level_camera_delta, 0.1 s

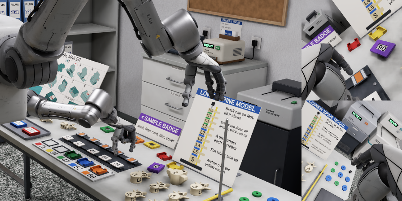R 154 382 1308, 0 100 0, 77 0 64, 104, tips 9 -10 133, 25 112 135, 7 113 135, -11 113 131. L -66 721 1720, 0 100 -1, -77 -1 -64, 32, tips 13 -17 134, 16 -84 136, 7 -47 80, -11 -43 71. Base. Camera 782, 1 29 96, 100 -5 0

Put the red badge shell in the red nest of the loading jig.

R500500500 L543499531500503499501t500500500i500500500m500500500r500499500 B500500500
